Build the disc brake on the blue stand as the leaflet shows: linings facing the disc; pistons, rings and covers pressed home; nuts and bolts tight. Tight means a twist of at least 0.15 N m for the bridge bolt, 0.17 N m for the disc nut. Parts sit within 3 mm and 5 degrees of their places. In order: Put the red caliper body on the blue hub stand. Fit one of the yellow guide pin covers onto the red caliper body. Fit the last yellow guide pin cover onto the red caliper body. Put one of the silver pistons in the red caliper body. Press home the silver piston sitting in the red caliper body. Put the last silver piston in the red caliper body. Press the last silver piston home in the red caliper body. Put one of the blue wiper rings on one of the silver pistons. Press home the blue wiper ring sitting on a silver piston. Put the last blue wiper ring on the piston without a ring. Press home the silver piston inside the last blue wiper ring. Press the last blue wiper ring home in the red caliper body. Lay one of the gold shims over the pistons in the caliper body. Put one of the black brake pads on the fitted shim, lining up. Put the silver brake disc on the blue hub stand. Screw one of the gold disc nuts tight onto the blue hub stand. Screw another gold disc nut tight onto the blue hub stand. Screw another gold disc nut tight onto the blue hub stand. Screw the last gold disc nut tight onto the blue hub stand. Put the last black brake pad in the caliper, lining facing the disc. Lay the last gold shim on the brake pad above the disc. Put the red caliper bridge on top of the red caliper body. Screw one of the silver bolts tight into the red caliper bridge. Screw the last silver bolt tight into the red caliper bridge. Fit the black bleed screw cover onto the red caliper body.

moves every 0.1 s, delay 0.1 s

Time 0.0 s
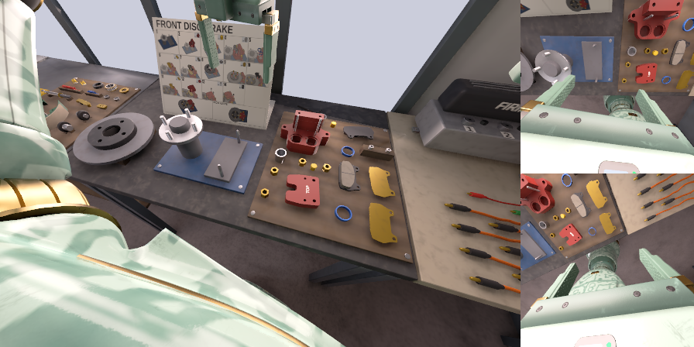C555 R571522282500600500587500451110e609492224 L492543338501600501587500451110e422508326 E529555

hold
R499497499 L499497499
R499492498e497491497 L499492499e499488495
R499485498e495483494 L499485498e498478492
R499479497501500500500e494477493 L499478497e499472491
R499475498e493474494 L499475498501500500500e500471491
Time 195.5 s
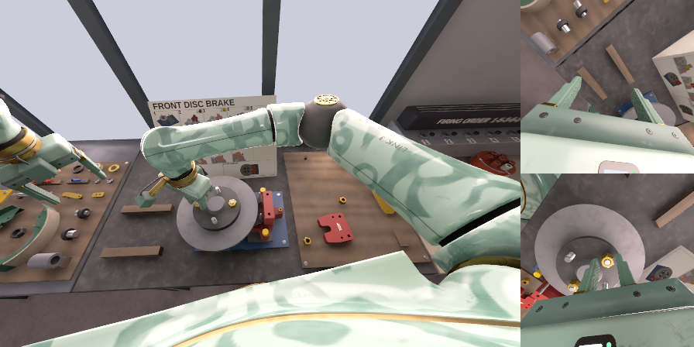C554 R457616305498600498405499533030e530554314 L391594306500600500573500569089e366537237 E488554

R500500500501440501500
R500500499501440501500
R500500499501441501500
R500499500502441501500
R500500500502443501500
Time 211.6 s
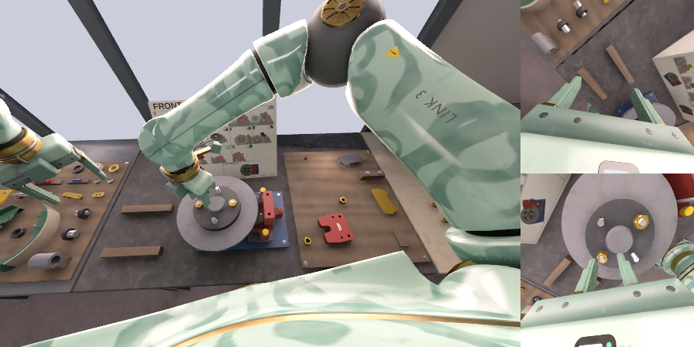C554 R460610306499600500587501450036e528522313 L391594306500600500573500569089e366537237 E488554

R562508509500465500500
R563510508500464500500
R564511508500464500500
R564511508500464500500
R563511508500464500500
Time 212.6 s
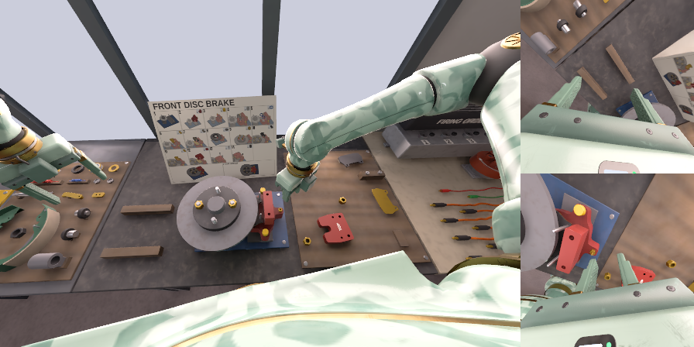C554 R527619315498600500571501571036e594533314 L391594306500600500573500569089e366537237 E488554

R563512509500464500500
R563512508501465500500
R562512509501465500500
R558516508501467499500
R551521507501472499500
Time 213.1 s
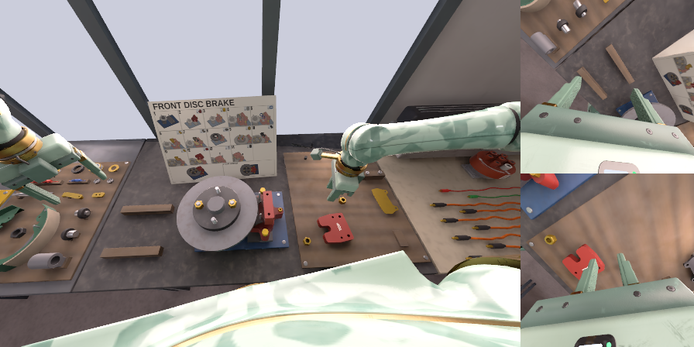C554 R560625320499600499514501599036e621540293 L391594306500600500573500569089e366537237 E488554

R533528505501482499500
R515531502500492499500
R504521500
hold
R500500500501500500500
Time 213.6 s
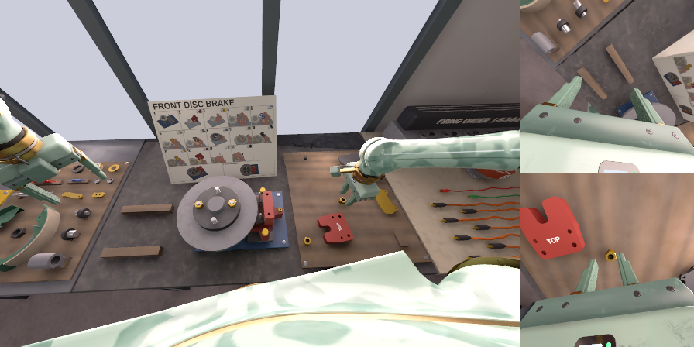C554 R575638321500600499485501599036e626544286 L391594305500600500573500569089e366537237 E488554

hold
hold
hold
hold
hold
R502505502
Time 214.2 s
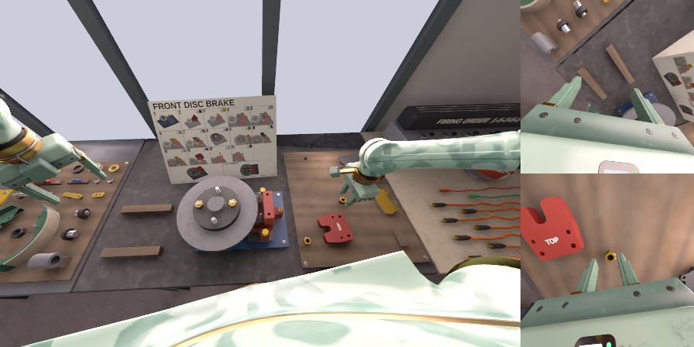C554 R575638321500600500485500599036e626544286 L391594306500600500573500569089e366537237 E488554

R503510504
R502512503
R501512502
R500509501
hold
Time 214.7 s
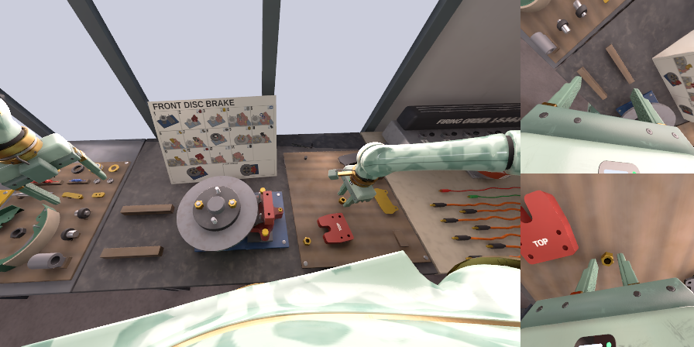C554 R576644323500600500485500599036e624546288 L391594306500600500573500569089e366537237 E488554

hold
R500500499500500500464
hold
hold
hold
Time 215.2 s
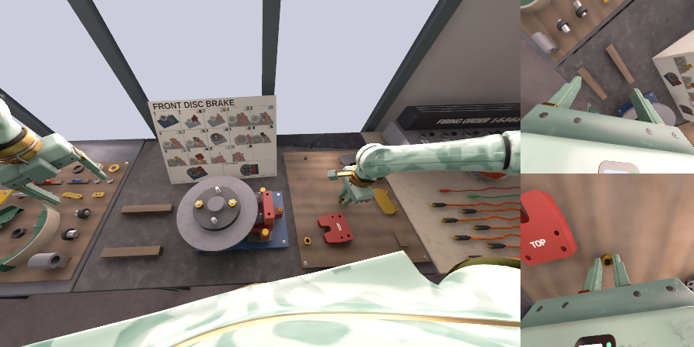C554 R576644323500600500485500599020e624546288 L391594306500600500573500569089e366537237 E488554

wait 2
R488488499500490501500
R474476499500479501500
R458471498501467500500
R447473497501458500500
R441474497500453500500
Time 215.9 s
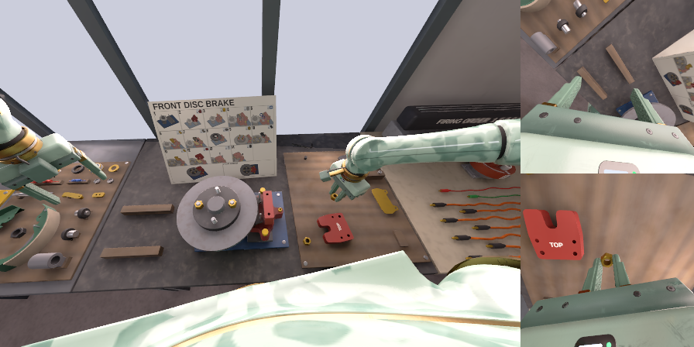C554 R563635322500600500451500587020e621545292 L391594306499600500573500569089e366537238 E488554

R440475497500452501500
R440475497500452501500e457488535
R440475496500452501500
R440474497500452501500
R440475497500452501500
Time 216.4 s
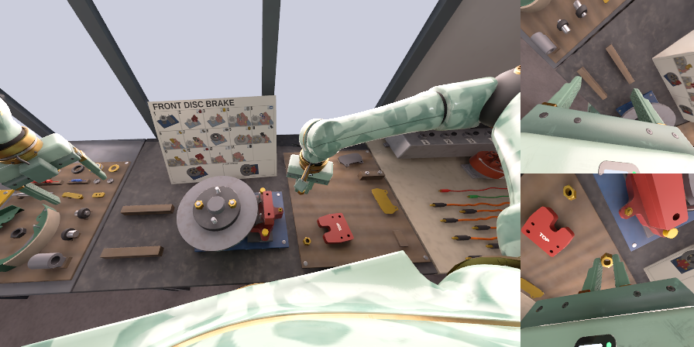C554 R531622321500600500402500517020e600539311 L391594306499600500573500569089e366537237 E488554

R441475497500452501500
R441475497501452501500
R440474497501452501500
R440474497500452501500
R440475498500452501500
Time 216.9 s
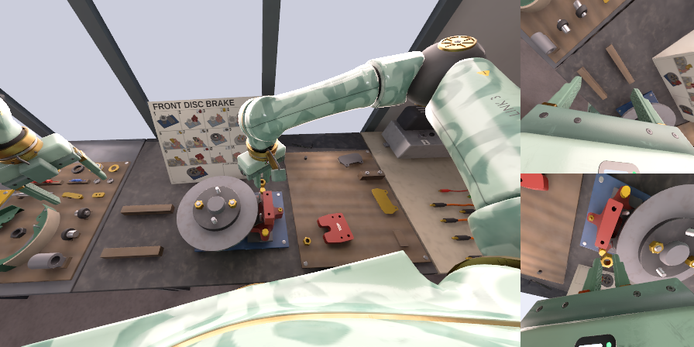C554 R502610320500600500419501442020e572536321 L391594306499600500573500569089e366537237 E488554

R441477498500453501500
R444486497500456502500
R451499497501461502500
R469516499501475501500
R487528500501489501500e486521496
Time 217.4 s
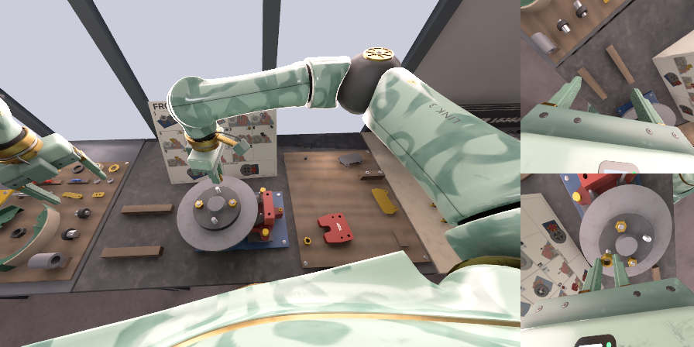C554 R472601318500600500488500401020e544539320 L391594306499600500573500569089e366537237 E488554

R498522501
R502509501
hold
R501500500500500500500
hold
hold
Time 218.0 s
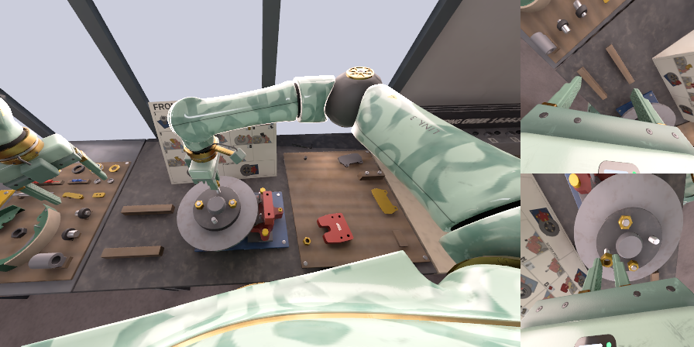C554 R468609318499600500498500400020e541545319 L391595306500600500573500569089e366537238 E488554

hold
hold
R500500500
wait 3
R500504499501500499500
R500507499501500498500
R501508499
R501507500
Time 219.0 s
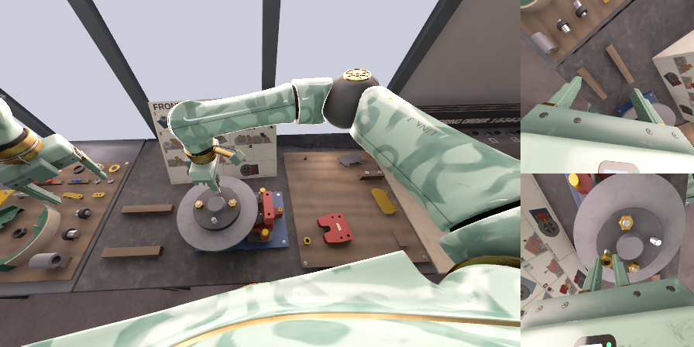C554 R468611318501600501498501400020e540546319 L391594306500600500573500569089e366537238 E488554

R501507500
R500508499
R500509499
R500509500500504500500
R501505500500523500500
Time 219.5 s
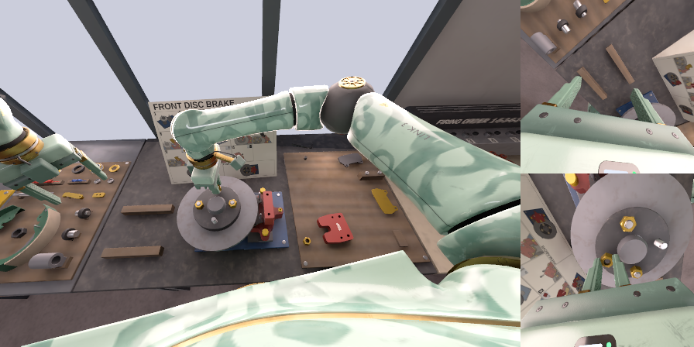C554 R468616318501600501498501400020e540549319 L391594306500600500573500569089e366537238 E488554

R501502500501544500500
R501502500501555500500
R501502499500558500500
R501502499500558499500e495484500
R501502499500558499500
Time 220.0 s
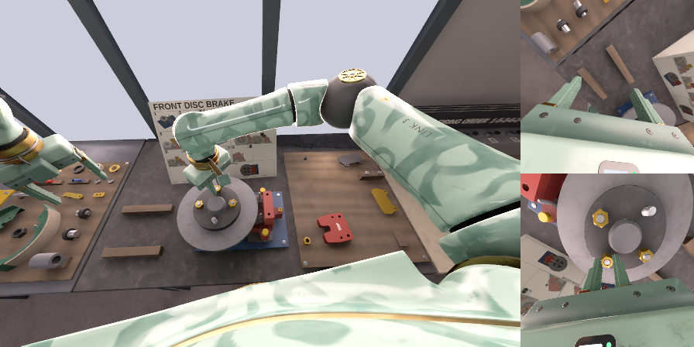C554 R468616319501600501431501427020e539545319 L391595306500600500573500569089e366537238 E488554

R501502499500558499500
R502502499500558499500
R502502499500558499500e493483497
R502502499500558499500
R502502499500558499500
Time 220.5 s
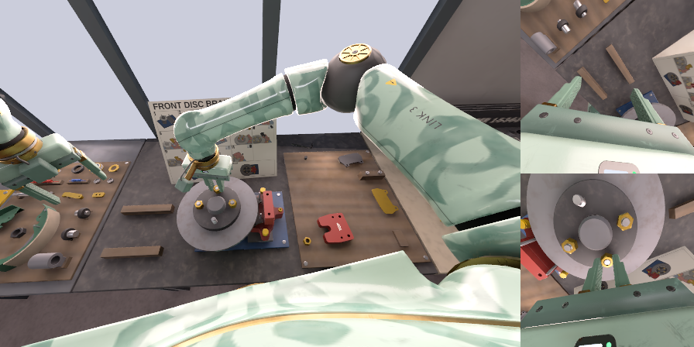C554 R468616318500600501401500513020e536536318 L391594306500600500573500569089e366537237 E488554

R502503498500558499500
R502503498499558499500e490481494
R502503498499558498500
R502503498500558498500
R502503498500558499500e494492496
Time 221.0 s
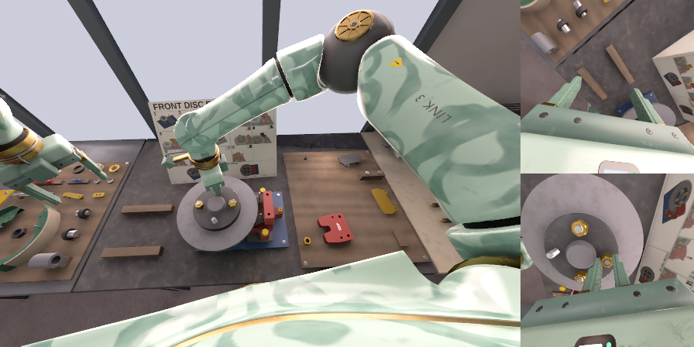C554 R468616319499600501472499596020e532526316 L391594306500600500573500569089e366537238 E488554

R502503498500558499500e498499499
R502502498500558499500e497500499
R502502498500558499500e498499499
R502502498500558499500e500501500
R502502498500558499500e500501500
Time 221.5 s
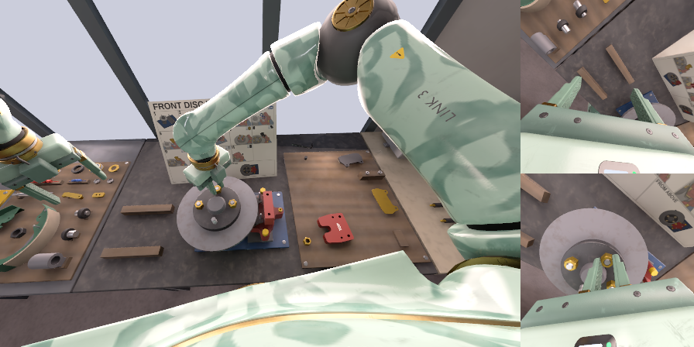C554 R468616319499600502569499572020e531523314 L391594306500600500573500569089e366537237 E488554

R502502498500558499500e498500499
R502502498500558499500e499502500
R502502498500558499500e499502500
R502502498500558499500
R502502498500554499500
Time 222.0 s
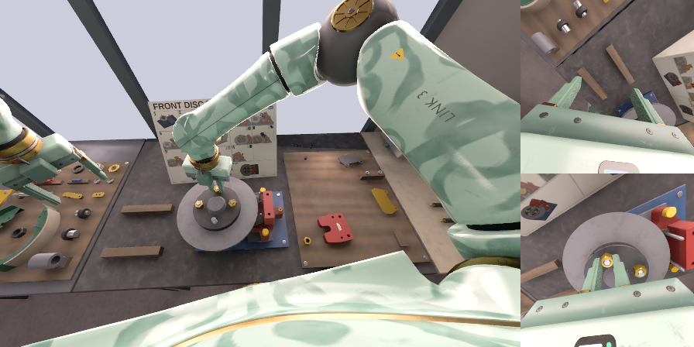C554 R468616319500600502597501476020e530523314 L391594306500600500573500569089e366537237 E488554

R502502498500535499500
hold
hold
hold
R502502498499500499510
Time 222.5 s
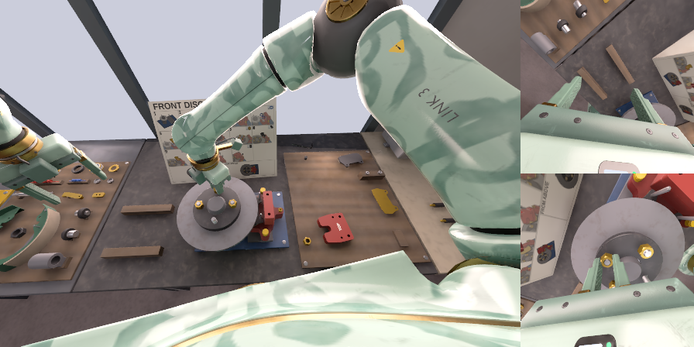C554 R468616319500600502573502432020e528520312 L391594306500600500573500569089e366537237 E488554

hold
hold
R500500499
R500500499500487500500
R500499499500464501500
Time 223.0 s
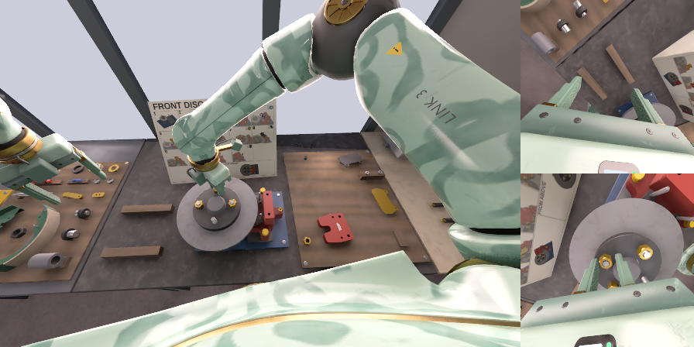C554 R468617318501600501574500433030e528520312 L391594306500600500573500569089e366537237 E488554

R501499500500447501500
R501499500500441501500
R500500500500441500500
R500500500500441500500
R500499500500441500500e509517505
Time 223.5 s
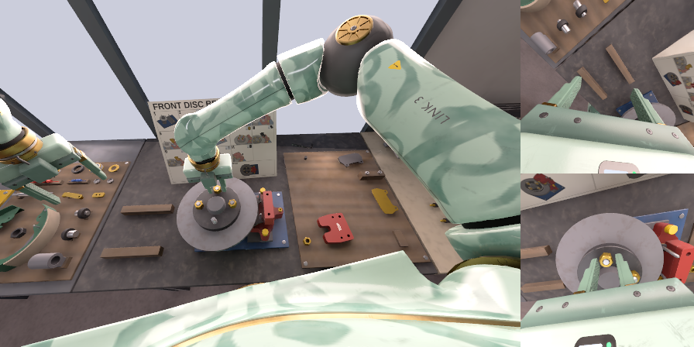C554 R468617318500600501599500513030e533529316 L391594306500600500573500569089e366537237 E488554

R501499500499440501500
R500500500499440501500
R500500500500441500500
R502501499500440500500e505514502
R502501498500440500500
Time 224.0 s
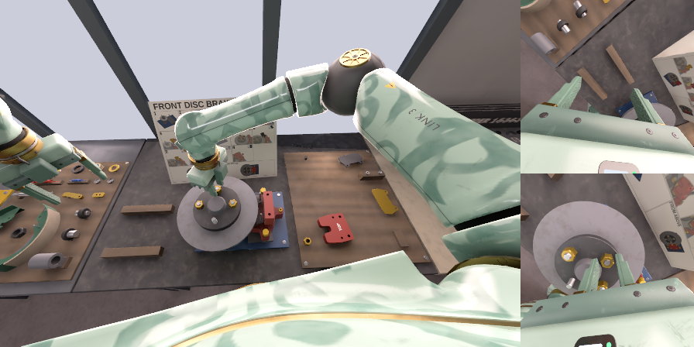C554 R468616318500600500535500594030e538538318 L391594306500600500573500569089e366537237 E488554

R501500499500440500500
R501500501500440501500
R501500501500441501500
R500500500501441500500
R500500499501440500500
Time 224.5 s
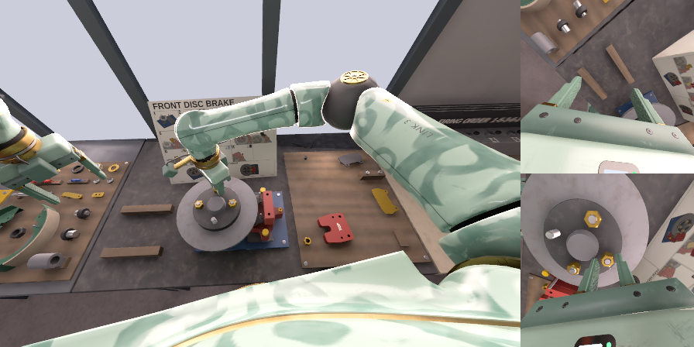C554 R469616318500600499425501566030e540546319 L391594305500600500573500569089e366537237 E488554

R500499499500440501500
R500499500500441501500
R500500500500441501500
R500500500500440500500
R500500500501440500500
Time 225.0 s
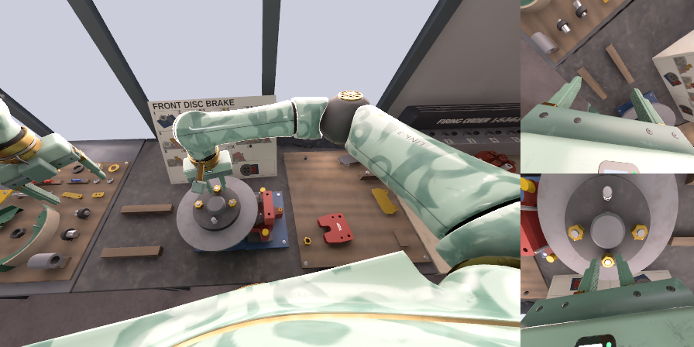C554 R469616318501600500407501464030e541554318 L391594305500600500573500569089e366537237 E488554

R500499500501442501500
R500499500500445501500
R500500500500457500500
R500500499500475500500
R500500499500490500470
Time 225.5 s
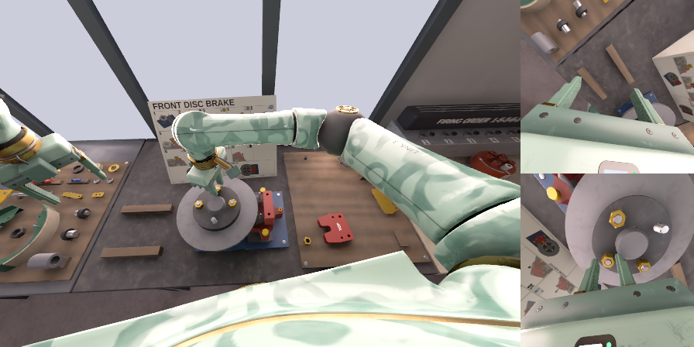C554 R468616318501600501468501405030e541560317 L391594305500600500573500569089e366537237 E488554

hold
hold
hold
R501500500500513500500
R501500500500536500500
R501500500500553500500
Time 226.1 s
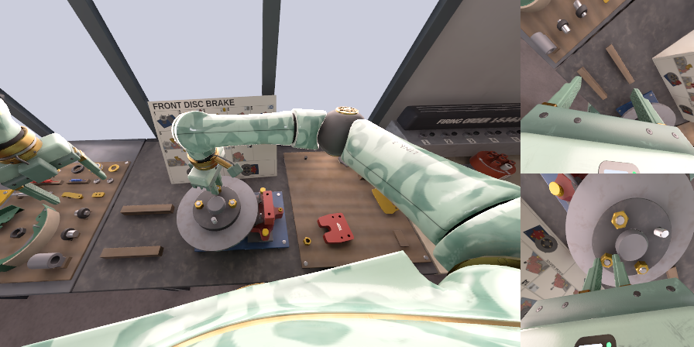C554 R468616318500600501470501405020e541561317 L391594306500600500573500569089e366537237 E488554

R501500500500559500500
R501500500500560499500
R501500500500560499500
R501500500500560499500
R501500500500560499500
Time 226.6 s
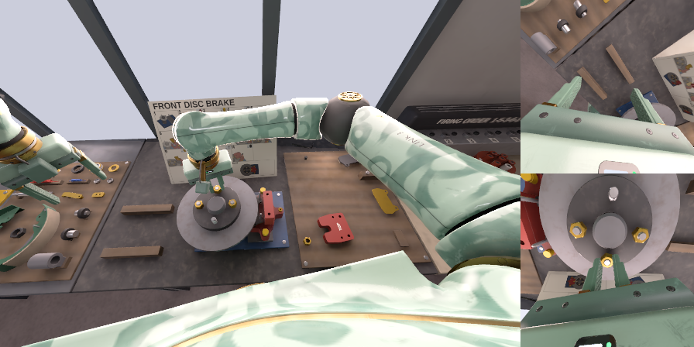C554 R468616318500600501403500476020e541554318 L391594306500600500573500569089e366537237 E488554

R501500500500560499500
R501500500500560499500
R501500500500560499500
R501500499500560499500
R502500499500560499500
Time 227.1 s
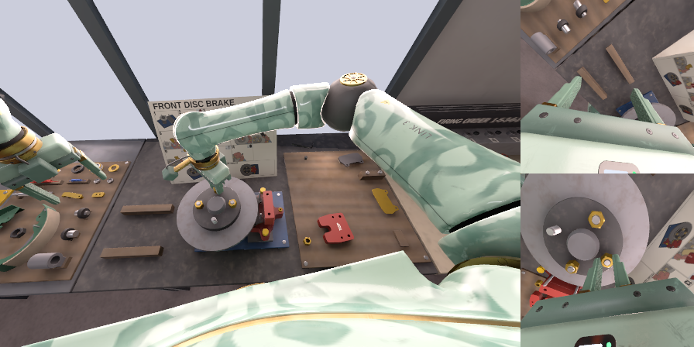C554 R468616318500600501434499575020e540546319 L391594306500600500573500569089e366537237 E488554

R502500499500560499500
R502500499500559499500
R502500499499559499500
R502500499499560499500e490479496
R502500498500560498500
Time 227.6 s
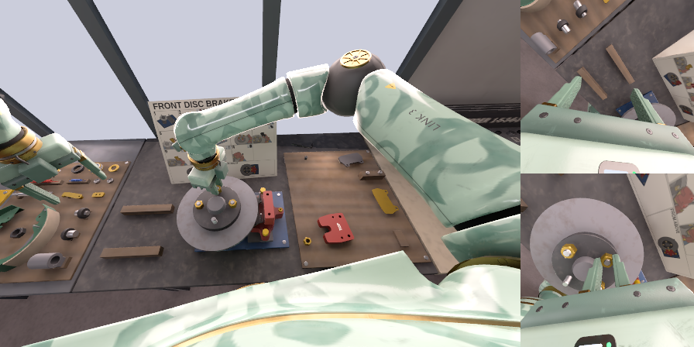C554 R468616318500600501536499593020e538538319 L391594306500600500573500569089e366537237 E488554

R502500498500560499500
R502500498500560499500
R502500498500559499500
R502500498500559499500
R502500498500560499500
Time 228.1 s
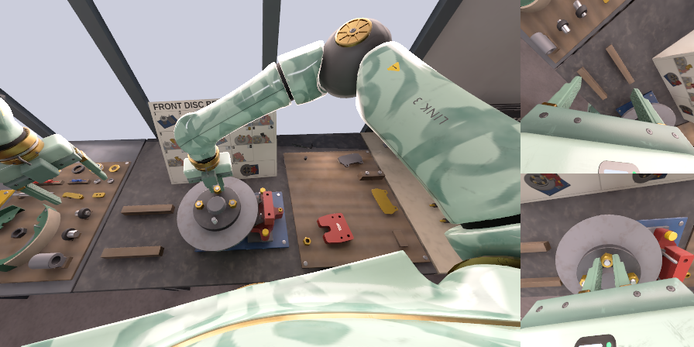C554 R468617319500600501599500510020e533528316 L391595306500600500573500569089e366537237 E488554

R502500498500560499500
R502500498499546499500
R502500498499523499500
hold
R502500498500501499500
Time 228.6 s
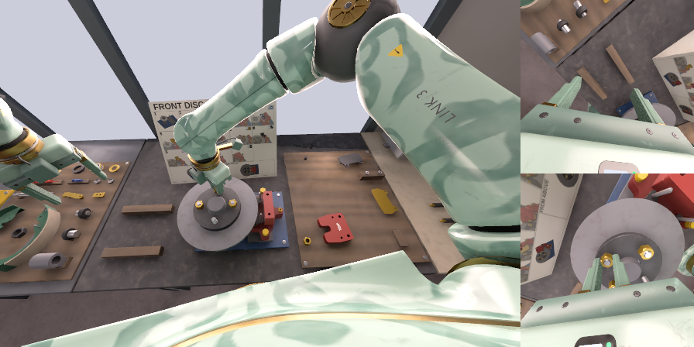C554 R468617319499600501573501432020e529521313 L391595306500600500573500569089e366537238 E488554

hold
hold
hold
R502500498500499499510
hold
hold
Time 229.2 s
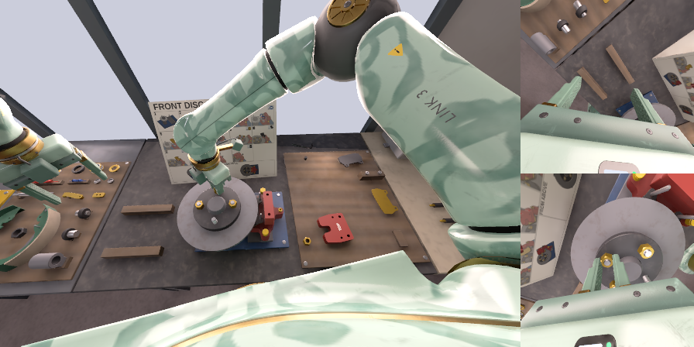C554 R468617319500600501572501431020e529521313 L391595306500600500573500569089e366537237 E488554

hold
R500500499499487500500
R500499499499464500500
R500499500500447500500e508515507
R500500500500441501500
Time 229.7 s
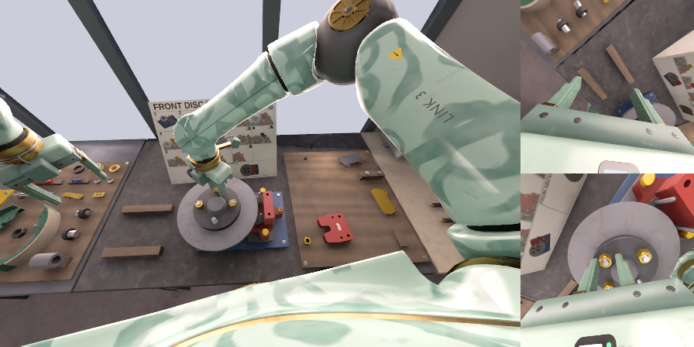C554 R469617318501600500586500450030e530524314 L391595306500600500573500569089e366537238 E488554

R500500500500440501500
R500499500500440500500
R500499500500440500500
R500500500500440500500
R500500500499441500500e507516503
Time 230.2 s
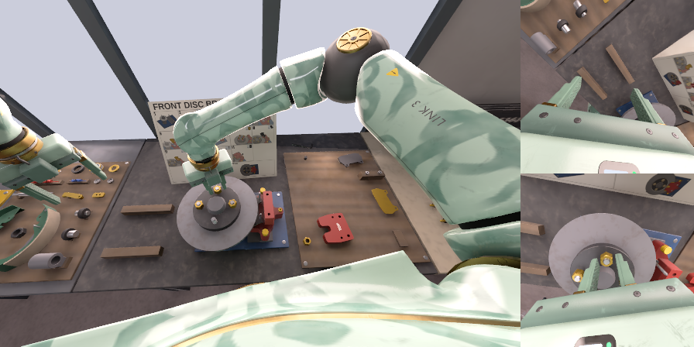C554 R468616318501600501584499554030e535533317 L391594306500600500573500569089e366537237 E488554

R500500499499441500500
R501500499500440500500
R501500500500440501500
R501500500500441500500
R500500500500441500500
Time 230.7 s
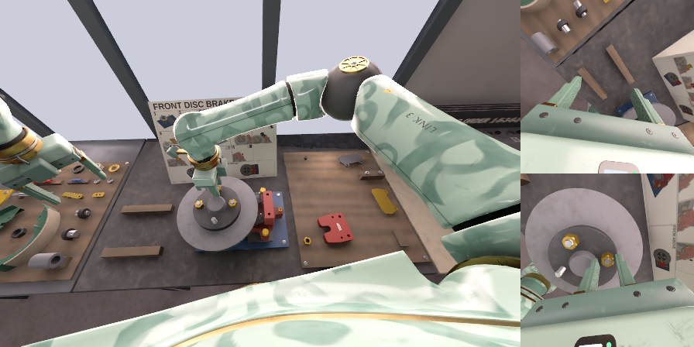C554 R468616318500600501492499600030e538542319 L391594306500600500573500569089e366537238 E488554

R500500499500440500500
R500500500500440500500e503513499
R500500500500440501500
R500499500500441501500
R500500499500441500500
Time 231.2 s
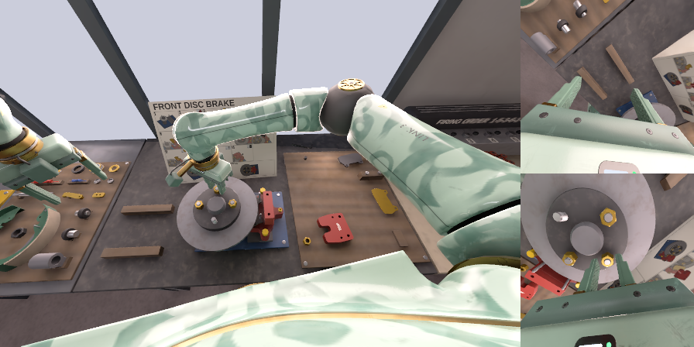C554 R468617318501600501408500538030e540550319 L391594306500600500573500569089e366537238 E488554

R500500500500441500500
R500500500500440500500
R501499500500440500500
R501499500500442500500
R500500500500445501500
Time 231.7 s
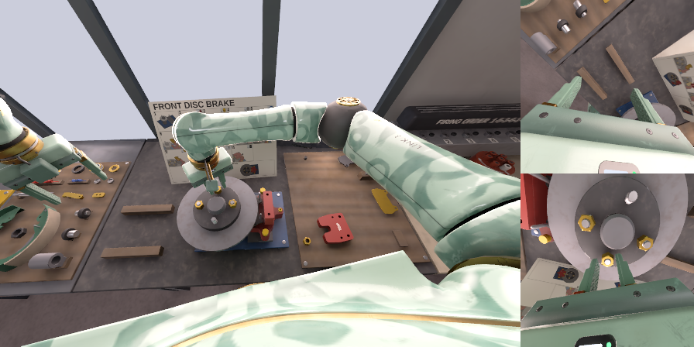C554 R468617318501600501417501445030e541557317 L391594306500600500573500569089e366537237 E488554

R500500500500457501500
R500500500500475500500
R500500499500490500470
R500500499500497500500
hold
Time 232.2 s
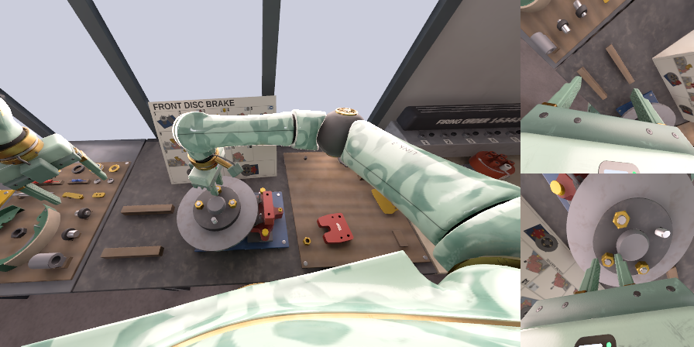C554 R468617318500600501477501403020e541562316 L391594306500600500573500569089e366537238 E488554

hold
R501500500500513500500
R501500500500537500500
R501500500500554500500
R501500500500559499500
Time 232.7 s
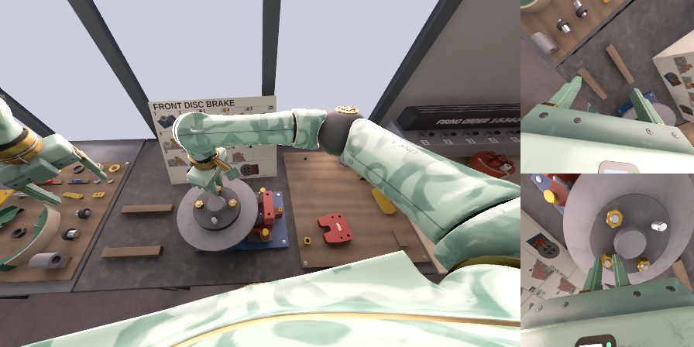C554 R468617318500600501455501411020e541560317 L391594306500600500573500569089e366537238 E488554

R501500500500560499500
R501500500500560499500
R501500500500560499500
R501500500500560499500
R501500500501560499500
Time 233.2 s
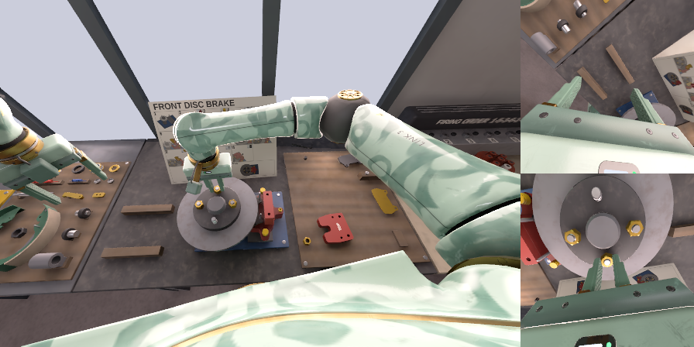C554 R468617318500600501400500498020e541553318 L391594306500600500573500569089e366537238 E488554

R501500500500560499500
R501500499500559499500
R501500499500559499500
R501500499500560499500
R501500499500560499500
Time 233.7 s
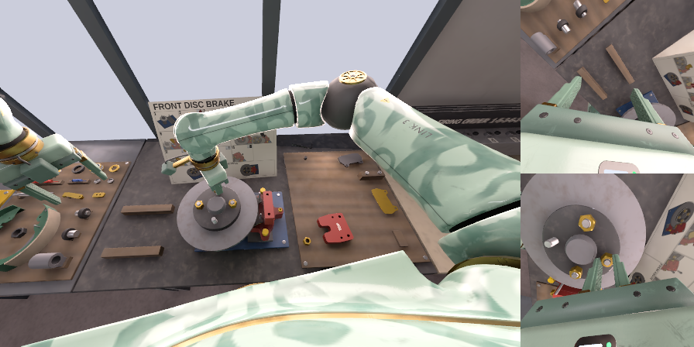C554 R468617318500600501452499588020e539545319 L391594306500600500573500569089e366537238 E488554

R501500499500559499500
R502500499500559499500
R502500499500560499500
R502500499500560499500e490479496
R502500498500560499500
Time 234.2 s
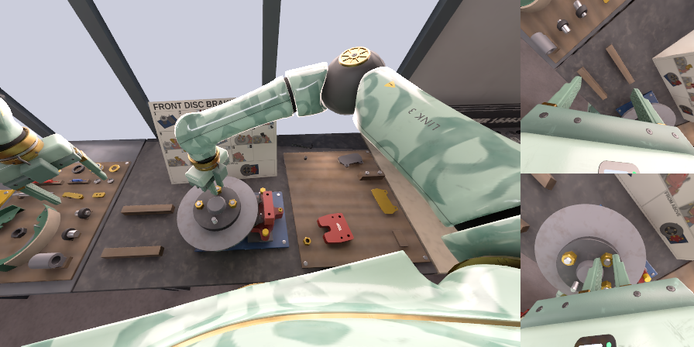C554 R468617319500600501556499583020e537537318 L391594306500600500573500569089e366537238 E488554

R502500498500560499500
R502500498500559499500
R502500498500559499500
R502500498499559499500
R502500498499560498500
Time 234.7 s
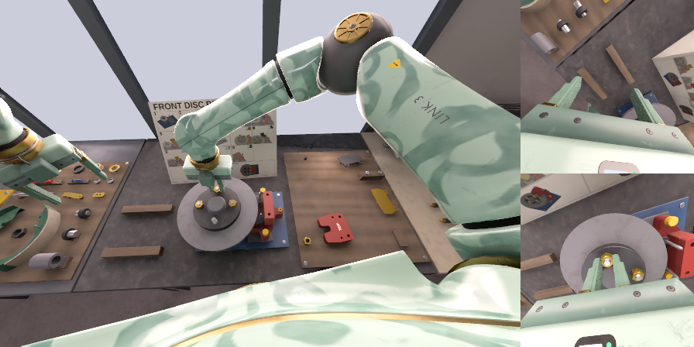C554 R468617319500600502599501489020e532527316 L391595306500600500573500569089e366537237 E488554

R502500498500547498500
R502500498500523499500
R502500498500506499500
hold
hold
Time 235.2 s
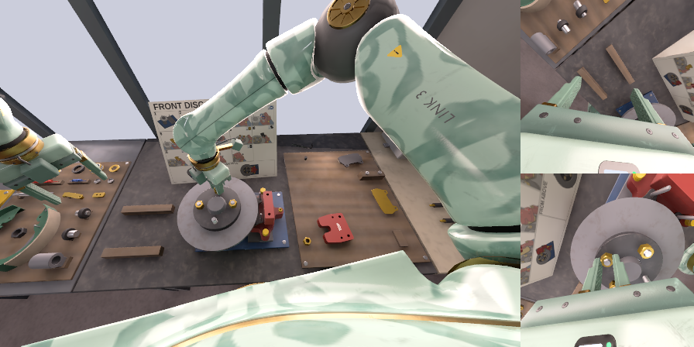C554 R468617319500600501573501431020e529522313 L391595306500600500573500569089e366537237 E488554

R502500498500499499510
hold
hold
hold
R500499499500488500500
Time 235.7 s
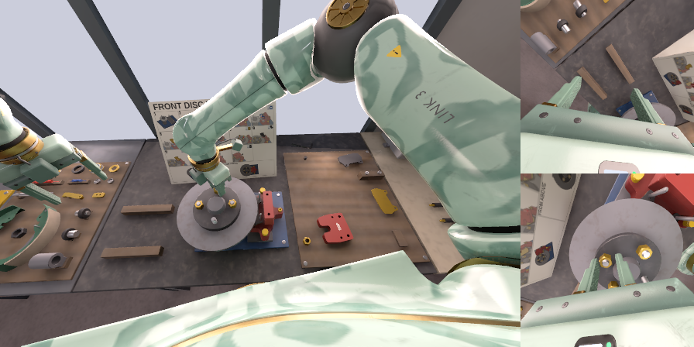C554 R468617318501600501572500431030e528522313 L391594306500600500573500569089e366537238 E488554

R500499499499467501500
R500500500499452501500
R500500500500447500500e508514506
R500499500500447500500
R500499500500447500500
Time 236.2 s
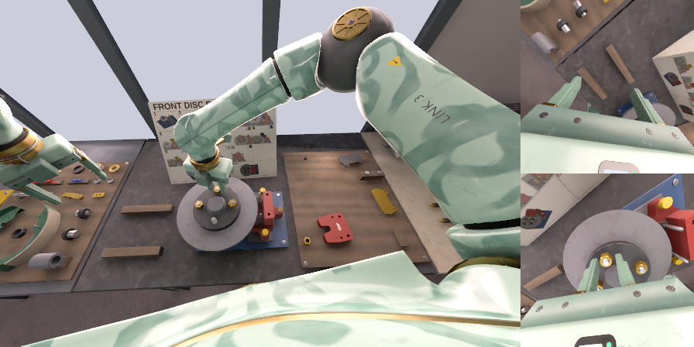C554 R468617318500600501597500475030e532527315 L391594306500600500573500569089e366537237 E488554

R500499500500446501500
R500500500499446501500
R500500500499447500500
R500500500500447500500
R500499500500446501500e505512502
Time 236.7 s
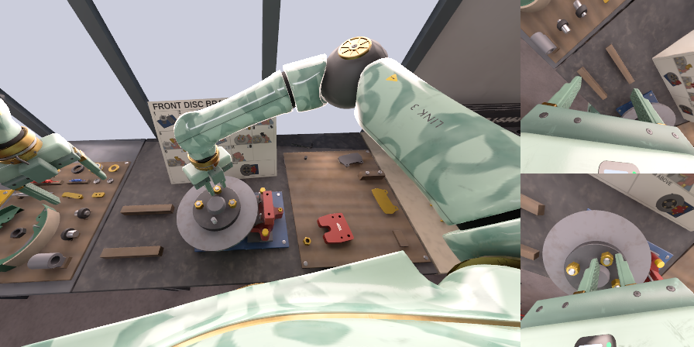C554 R468616318501600500568499573030e536536318 L391594306500600500573500569089e366537237 E488554

R502500499500446500500
R501500499500446500500
R500500499500447500500
R500500500500447500500
R501500500500446500500
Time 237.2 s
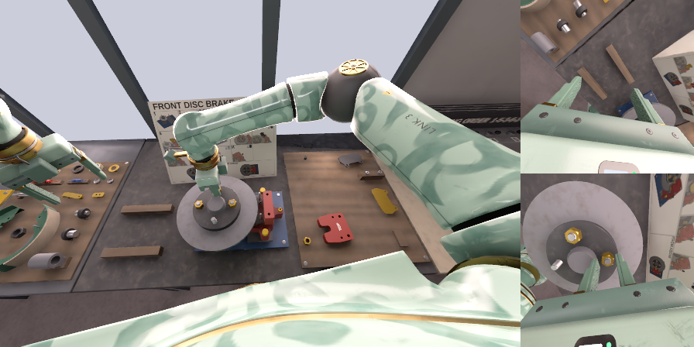C554 R468616318501600501477500597030e538543319 L391594306500600500573500569089e366537237 E488554

R501501500500458501493
R500502500500479501500
R500502500
hold
R500500499
